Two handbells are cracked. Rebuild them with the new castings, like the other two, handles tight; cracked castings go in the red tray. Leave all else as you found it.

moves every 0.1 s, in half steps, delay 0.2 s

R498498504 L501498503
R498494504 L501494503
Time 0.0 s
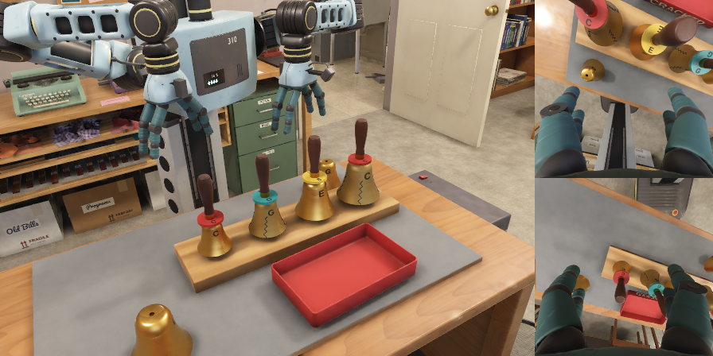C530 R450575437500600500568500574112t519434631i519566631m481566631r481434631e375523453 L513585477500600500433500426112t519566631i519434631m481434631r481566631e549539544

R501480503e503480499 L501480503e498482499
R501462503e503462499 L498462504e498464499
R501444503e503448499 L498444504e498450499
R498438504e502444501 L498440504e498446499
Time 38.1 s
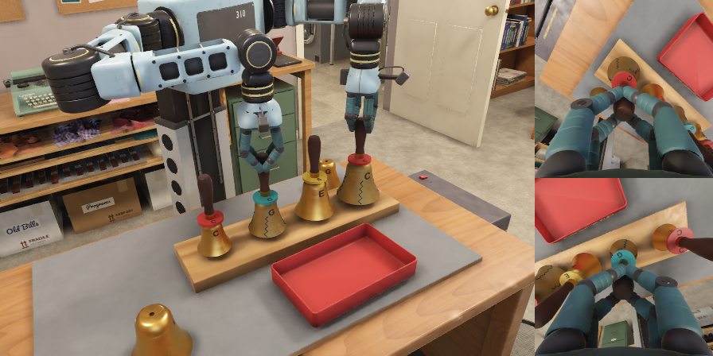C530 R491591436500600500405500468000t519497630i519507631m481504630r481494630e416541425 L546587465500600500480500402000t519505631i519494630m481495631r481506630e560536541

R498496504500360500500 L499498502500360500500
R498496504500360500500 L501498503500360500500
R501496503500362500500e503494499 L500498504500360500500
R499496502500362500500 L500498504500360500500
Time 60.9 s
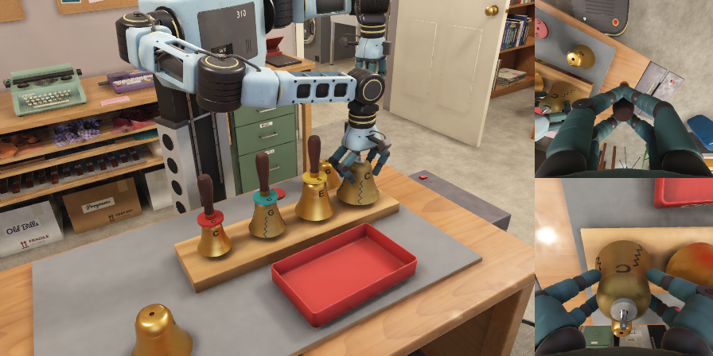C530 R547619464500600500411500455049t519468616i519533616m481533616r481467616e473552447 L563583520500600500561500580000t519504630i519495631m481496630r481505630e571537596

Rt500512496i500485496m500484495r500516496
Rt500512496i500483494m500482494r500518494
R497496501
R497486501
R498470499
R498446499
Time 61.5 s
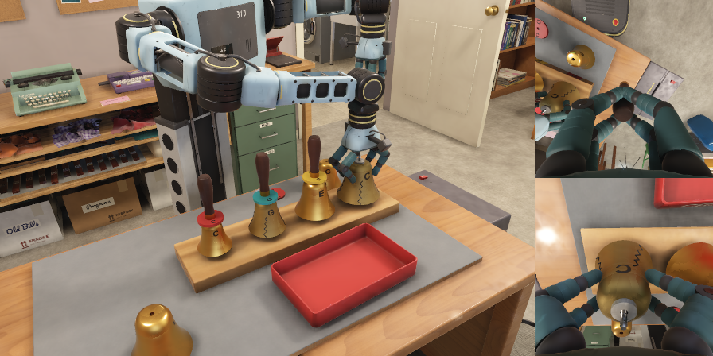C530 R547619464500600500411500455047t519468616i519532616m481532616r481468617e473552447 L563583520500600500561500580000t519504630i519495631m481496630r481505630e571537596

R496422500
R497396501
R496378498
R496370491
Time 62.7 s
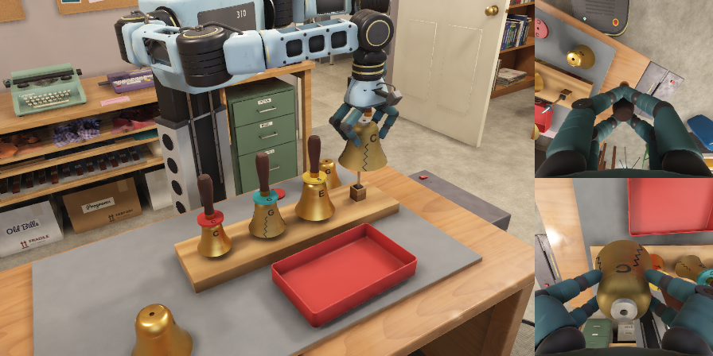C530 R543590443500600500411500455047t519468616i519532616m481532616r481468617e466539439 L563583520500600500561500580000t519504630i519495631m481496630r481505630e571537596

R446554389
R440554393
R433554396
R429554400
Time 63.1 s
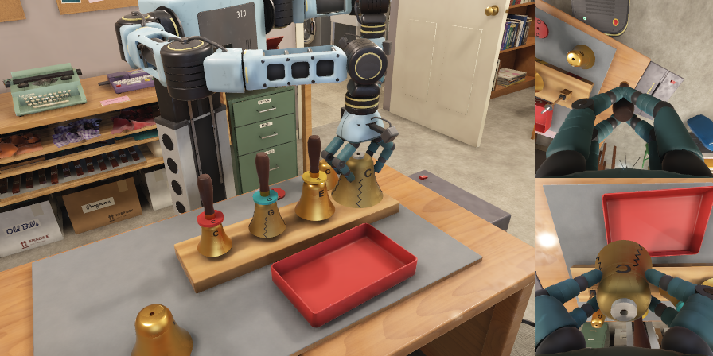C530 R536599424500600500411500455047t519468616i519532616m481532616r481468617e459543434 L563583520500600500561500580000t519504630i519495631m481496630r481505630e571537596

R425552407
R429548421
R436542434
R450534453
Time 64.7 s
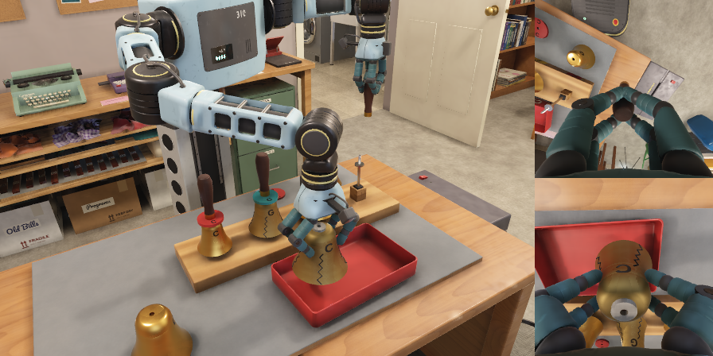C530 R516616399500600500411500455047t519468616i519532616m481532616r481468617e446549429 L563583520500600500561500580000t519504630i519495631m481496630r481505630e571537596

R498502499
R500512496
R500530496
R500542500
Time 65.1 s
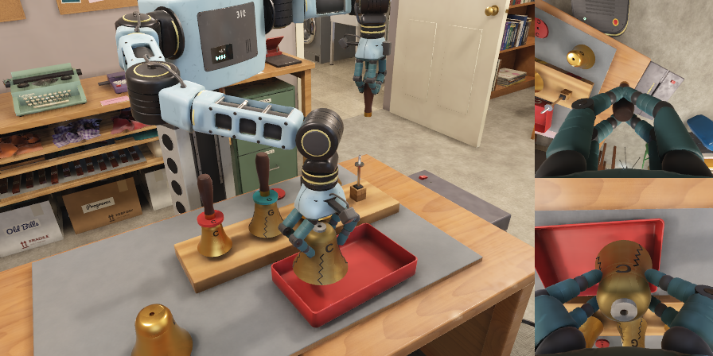C530 R516617398500600500411500455047t519468616i519532616m481532616r481468617e446550429 L563583520500600500561500580000t519504630i519495631m481496630r481505630e571537596

R497550501
R498550504500498500500
R496540503
R496530503
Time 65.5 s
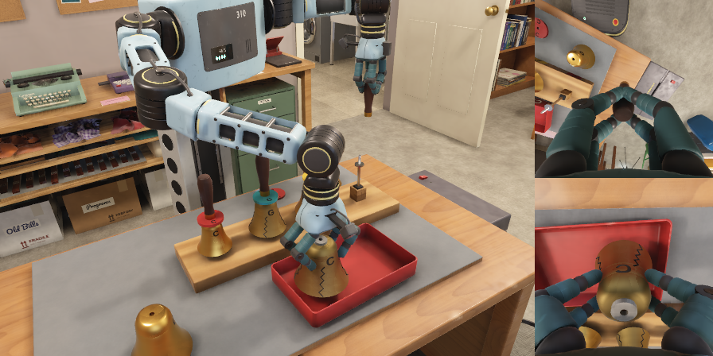C530 R516626398500600500411500454047t519468616i519532616m481532616r481468617e449553431 L563583520500600500561500580000t519504630i519495631m481496630r481505630e571537596

hold
hold
hold
R497502501
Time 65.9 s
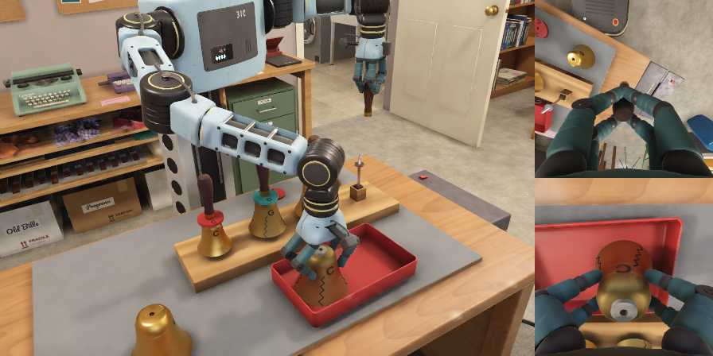C530 R516629398500600500411500454047t519468616i519532616m481532616r481468617e450555432 L562583520500600500561500580000t519504630i519495631m481496630r481505630e571537596

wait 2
R497504501t500505499i500492498m500491498r500509498
R497500501t500501500i500501500m500501500r500501500
R497488501t500496503i500503503m500503503r500497503
R497472501t500494506i500506506m500506506r500494506
R497446501t500492510i500507510m500507510r500493510
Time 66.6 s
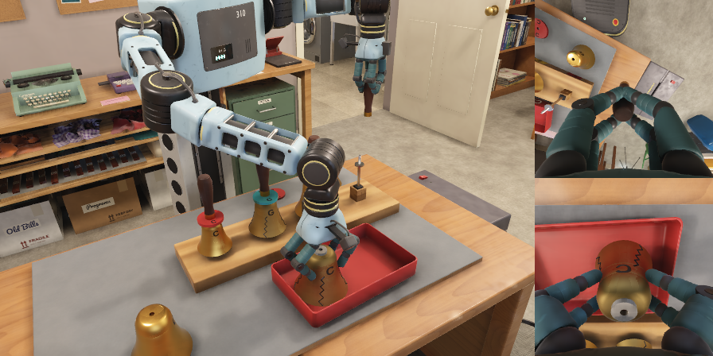C530 R516628398500600500411500454052t519466618i519534618m481534618r481466618e450555432 L563584520500600500561500580000t519504630i519495631m481496630r481505630e571537596

R497422501t500494507r500494507
R491400500t500497504i500503504m500503504
R479390493i500501501m500501501
R446410478
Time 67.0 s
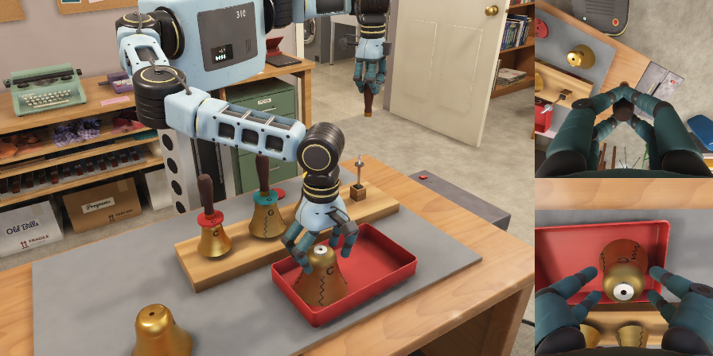C530 R516617398500600500411500454065t519459626i519541626m481541626r481459626e447550430 L563583520500600500561500580000t519504630i519495631m481496630r481505630e571537596

R411442463
R385474452
R374492448
R372500447
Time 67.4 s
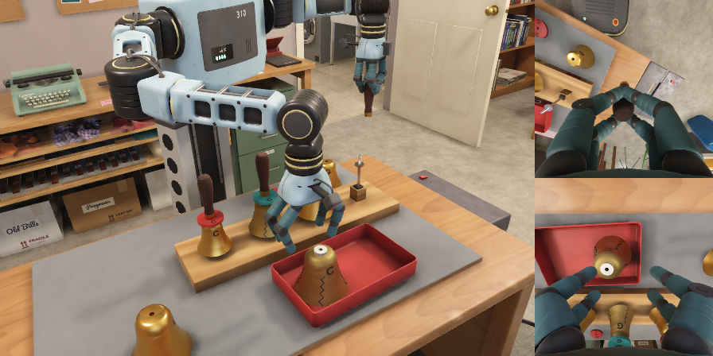C530 R504606393500600500411500454066t519459626i519541626m481541626r481459626e435545426 L563584520500600500561500580000t519504630i519495631m481496630r481505630e571537596

R372502447
R372502447e417492503
R374504448e421488507
R374504448
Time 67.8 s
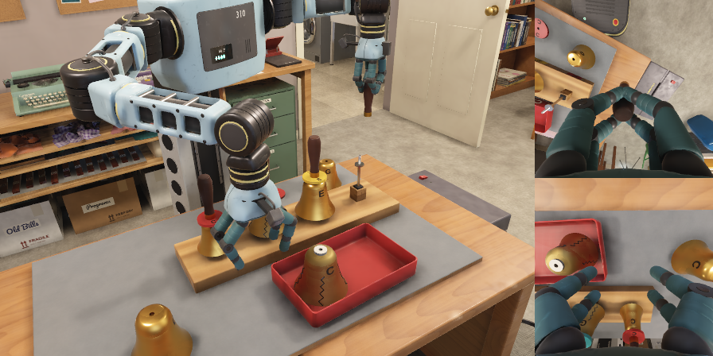C530 R483606384501600500411501454066t519459626i519541626m481541626r481459626e418544425 L562583520500600500561500580000t519504630i519495631m481496630r481505630e571537596

R374504448
R374502448
R377504450
R392516456
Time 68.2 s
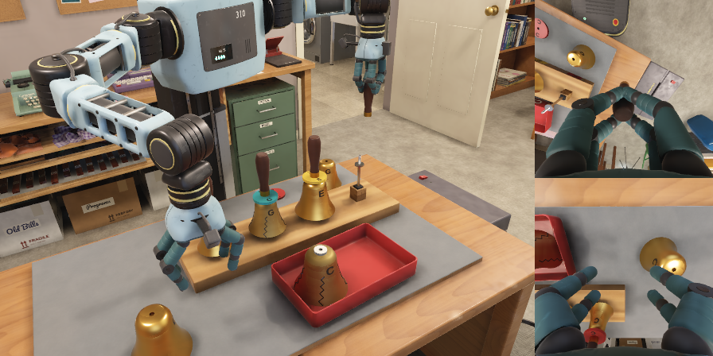C530 R461607375501600500411501454066t519459626i519541626m481541626r481459626e406543427 L562583520500600500561500580000t519504630i519495631m481496630r481505630e571537596

R414526465
R445536480
R472536492
R489524499
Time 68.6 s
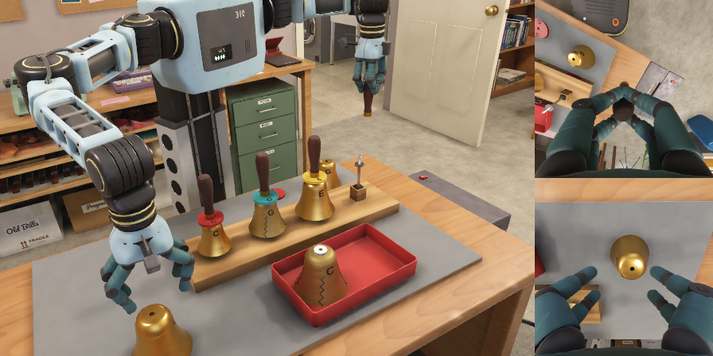C530 R445612368500600501411501454066t519459626i519541626m481541626r481459626e401543429 L562583520500600500561500580000t519504630i519495631m481496630r481505630e571537595

hold
R499502502
hold
hold
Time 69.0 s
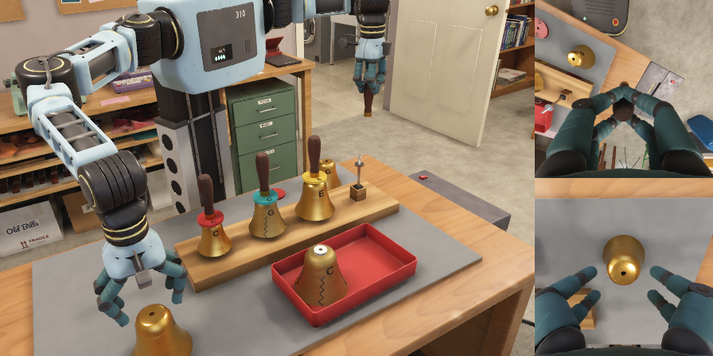C530 R445614368500600500411500454066t519459626i519541626m481541626r481459626e401544429 L562583520500600500561500580000t519504630i519495631m481496630r481505630e571537595

R502508501
R502518501
R502536501
R500548500
R499558502
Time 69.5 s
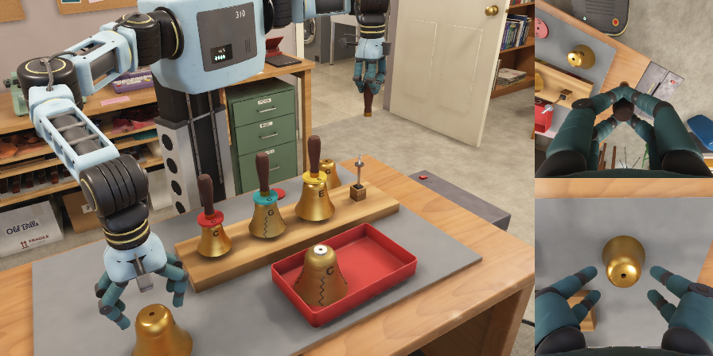C530 R445617368500600500411500454066t519459626i519541626m481541626r481459626e402545429 L562583520500600500561500580000t519504630i519495631m481496630r481505630e571537595

R499558502
R501550503
R498538504
R498522504
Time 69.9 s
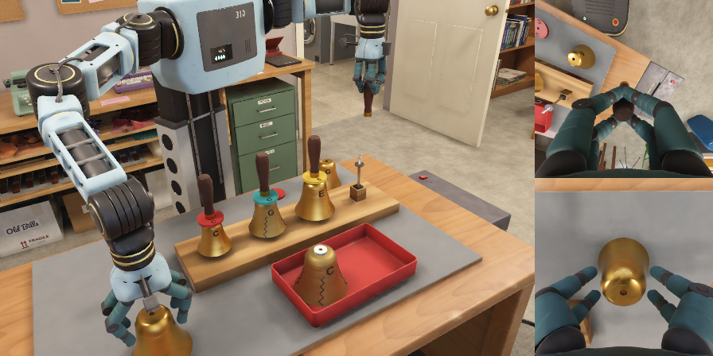C530 R445627367500600501411500454066t519459626i519541626m481541626r481459626e405548428 L562583520500600500561500580000t519504630i519495631m481496630r481505630e571537595

hold
hold
hold
hold
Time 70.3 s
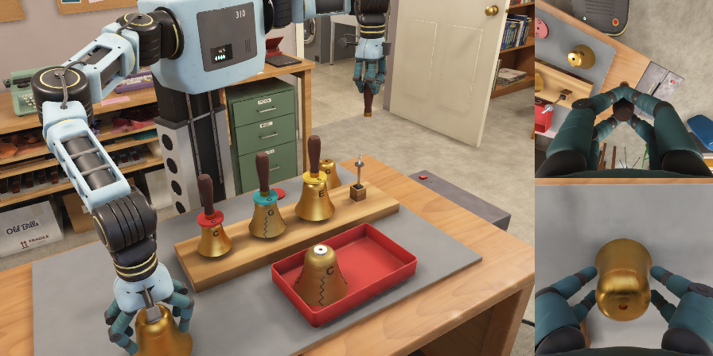C530 R445630367500600500411500454066t519459626i519541626m481541626r481459626e406549428 L562583520500600500561500580000t519504630i519495631m481496630r481505630e571537595

Rt500506492i500495492m500495492r500506492
hold
Rt500505492i500495492m500495492r500505492
Rt500499500i500494494m500494494r500505494
Rt500497503i500493494m500493494r500506494
Ri500500499m500493495r500507495
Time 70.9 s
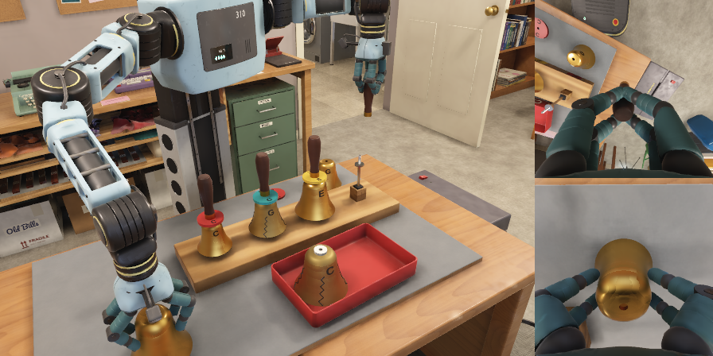C530 R445630367500600500411500454055t519464618i519535618m481535618r481465618e406549428 L562583520500600500561500580000t519504630i519495631m481496630r481505630e571537595

R501498503t500503499i500498500m500498500r500502500
Rt500509496i500492498m500493499r500508498
Rt500514495i500484495m500487497r500515496
Rt500513495i500482493m500483494r500518494
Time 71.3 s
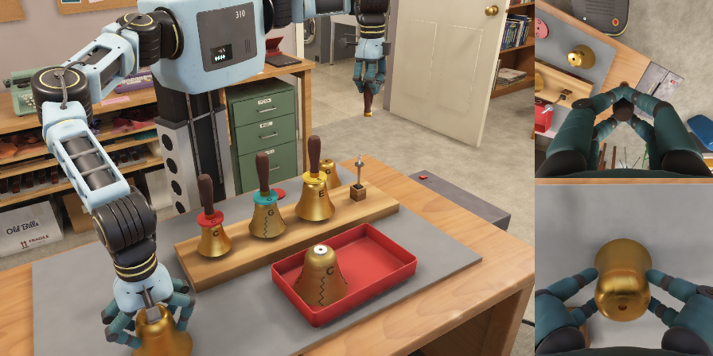C530 R445630367500600500411500454054t519463621i519533616m481532615r481467616e406549428 L562583520500600500561500580000t519504630i519495631m481496630r481505630e571537595

R499490502t500512496
R499478502t500511497
R504458505
R517436511
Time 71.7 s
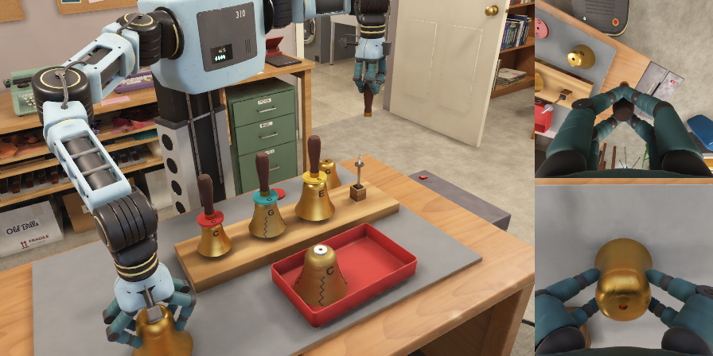C530 R445630367500600500411500454050t519465619i519532616m481530616r481469616e405549428 L562583520500600500561500580000t519504630i519495631m481496630r481505630e571537595

R540424526
R569426541
R593434555
R607442562e530484491
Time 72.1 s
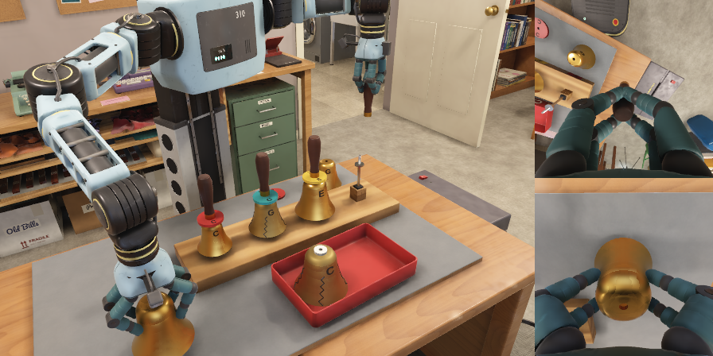C530 R449620369500600500411500454050t519465619i519532616m481530616r481469616e403546428 L562583519500600500561500580000t519504630i519495631m481496630r481505630e571537596

R612444567
R611444569500500500500
R609444572
R607444571
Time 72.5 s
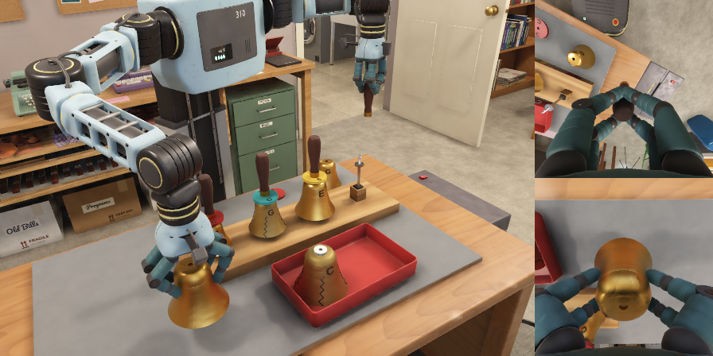C530 R466611379500600500411500454050t519465619i519532616m481530616r481469616e409544427 L562583519500600500561500580000t519504630i519495631m481496630r481505630e571537595

R606444573
R607446576
R608452578500500500500
R606458582
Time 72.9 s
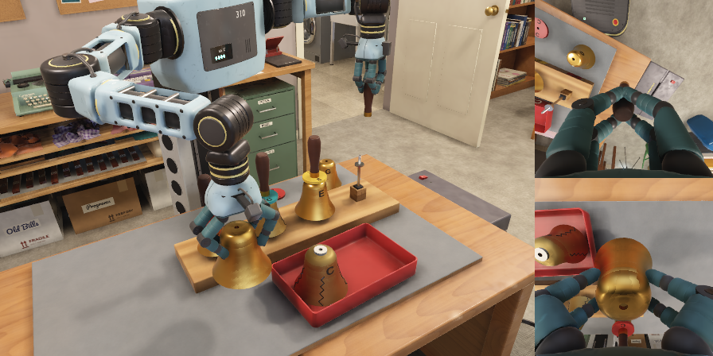C530 R485602391500600500411500454050t519465619i519532616m481530616r481469616e418542425 L562583520500600500561500580000t519504630i519495631m481496630r481505630e571537595

R605464584
R603466587e589488507
R602468589e591484513
R600468592
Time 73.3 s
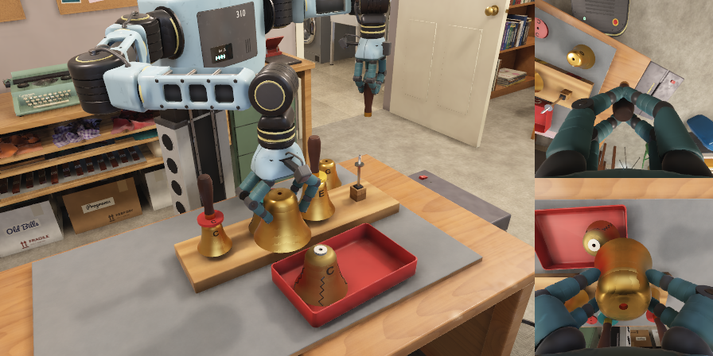C530 R503596404499600500411499454050t519465619i519532616m481530616r481469616e432541425 L563583520500600500561500580000t519504630i519495631m481496630r481505630e571537596

R597470595
R595470599t499510498i500482493m500484493
R590470603
R585468607
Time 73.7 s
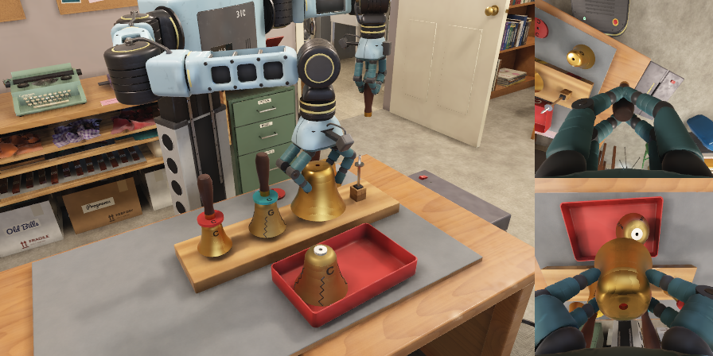C530 R520591418499600500411499454050t519465619i519532616m481530616r481469616e447539428 L563583520500600500561500580000t519504630i519495631m481496630r481505630e571537596

R579468611
R573470614
R563474620
R554478624
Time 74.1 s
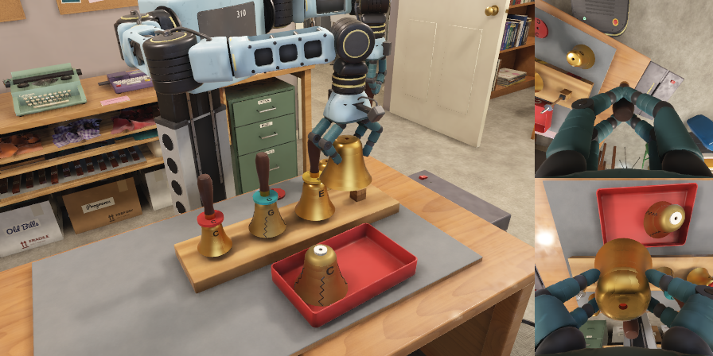C530 R535587436499600500411499454050t518465619i519532616m481529615r481469616e461537435 L563584520500600500561500580000t519504630i519495631m481496630r481505630e571537596

R542496620
R531522612
R518558585
R507590549
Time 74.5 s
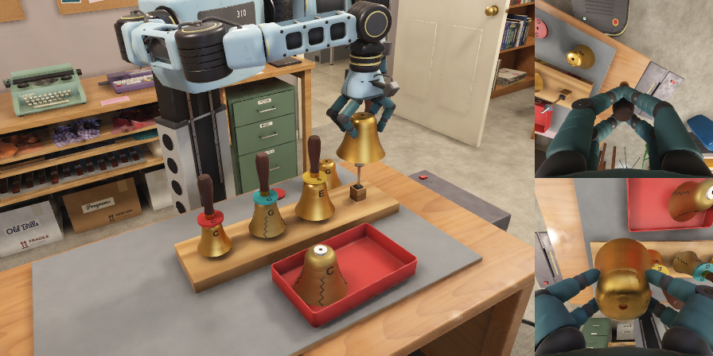C530 R546586458499600499411499454050t518465619i519532616m481529615r481469616e471536443 L563584520500600500561500580000t519504630i519495631m481496630r481505630e571537596

R500608521
R495608504
R493590501t500510498r500517492
R496568500
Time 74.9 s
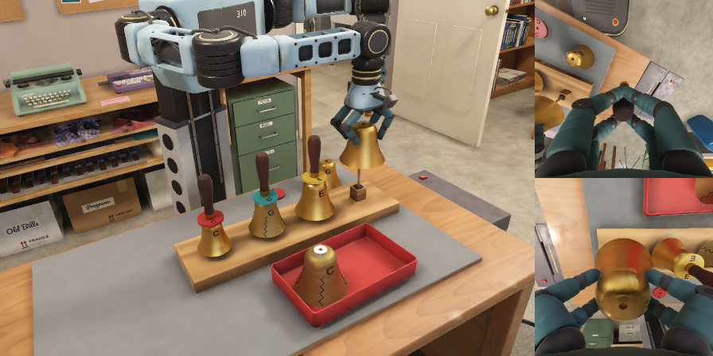C530 R547600465499600499411499454050t518465619i519532616m481529615r481469616e474544446 L563584520500600500561500580000t519504630i519495631m481496630r481505630e571537595

R496542500
R496520500
hold
hold
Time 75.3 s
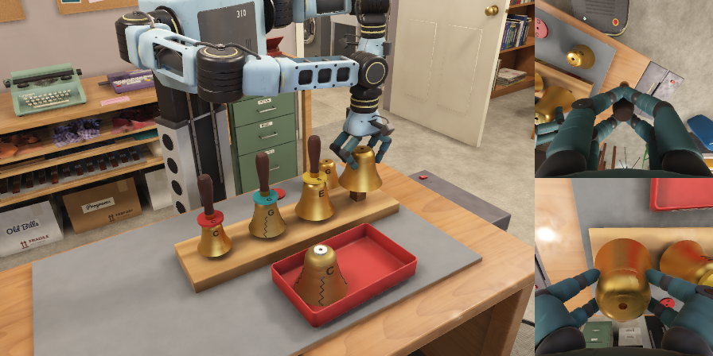C530 R547612465499600500411499454051t518465619i519532616m481529615r481469616e473548447 L563584520500600500561500580000t519504630i519495631m481496630r481505630e571537596

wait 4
R496496498
hold
hold
R496496500
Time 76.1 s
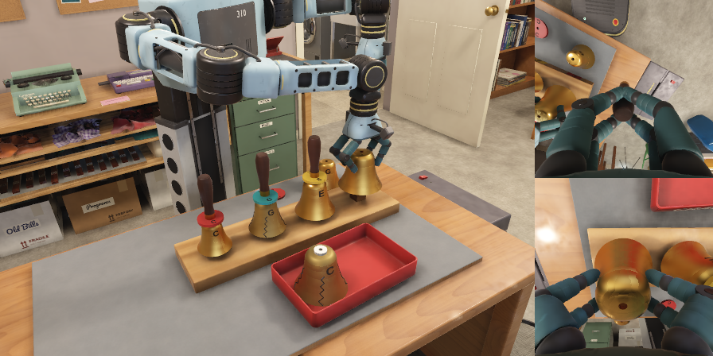C530 R547612464499600500411499454051t518465619i519532616m481529615r481469616e473548447 L563584520500600500561500580000t519504630i519495631m481496630r481505630e571537596

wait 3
R495498502
R493500505
R493504505
R494508503
R496510500
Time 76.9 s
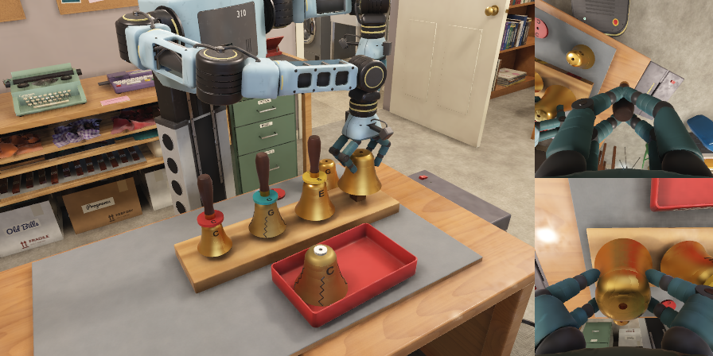C530 R546613465499600500411499454051t518465619i519532616m481529615r481469616e473549446 L563584520500600500561500580000t519504630i519495631m481496630r481505630e571537596

R497510501
R497510501
R497510501
R497510501
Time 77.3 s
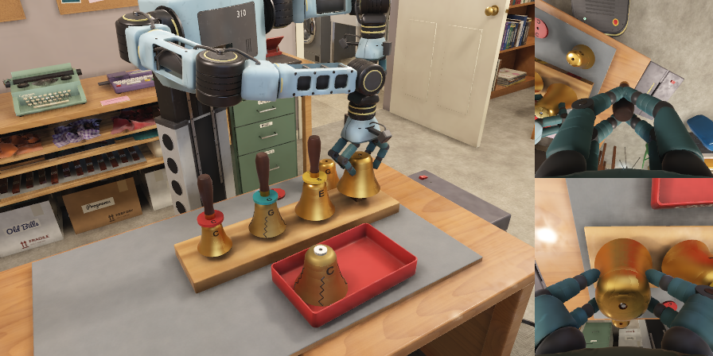C530 R546615465499600500411499454051t518465619i519532616m481529615r481469616e473550447 L563584520500600500561500580000t519504630i519495631m481496630r481505630e571537596

R496510500
R496512500
R496512500m500484492
R497512501
